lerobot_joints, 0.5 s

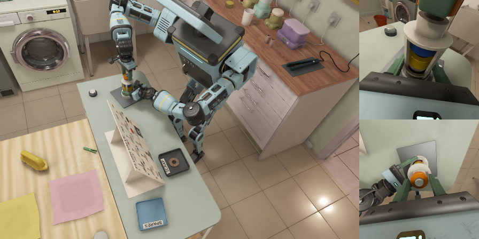R joints -36 128 62 122 101 -77 -112, 421 -239 167, 0 0 -100, -5 -100 0, 50. L joints 96 4 -106 91 14 -15 -122, 420 -238 52, 16 -90 -40, -99 -17 -2, 67. Torso joints 416. Base. Camera 1105 722 1241, -50 -38 -78, -71 70 11
{"right_j1.pos": -36.4, "right_j2.pos": 128.0, "right_j3.pos": 61.7, "right_j4.pos": 122.5, "right_j5.pos": 101.4, "right_j6.pos": -76.6, "right_j7.pos": -112.0, "right_grip.pos": 46, "left_j1.pos": 96.0, "left_j2.pos": 3.5, "left_j3.pos": -105.6, "left_j4.pos": 90.8, "left_j5.pos": 14.5, "left_j6.pos": -14.7, "left_j7.pos": -121.9, "left_grip.pos": 61, "t1.pos": 415.7, "forward.pos": 0.0, "left.pos": 0.0, "turn_left.pos": 0.0}

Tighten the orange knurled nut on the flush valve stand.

{"right_j1.pos": -38.8, "right_j2.pos": 127.0, "right_j3.pos": 64.7, "right_j4.pos": 122.4, "right_j5.pos": 100.6, "right_j6.pos": -78.2, "right_j7.pos": -170.1, "right_grip.pos": 33, "left_j1.pos": 96.1, "left_j2.pos": 3.5, "left_j3.pos": -105.8, "left_j4.pos": 90.7, "left_j5.pos": 14.8, "left_j6.pos": -14.6, "left_j7.pos": -121.8, "left_grip.pos": 55, "t1.pos": 415.7, "forward.pos": -0.1, "left.pos": 0.2, "turn_left.pos": 0.0}
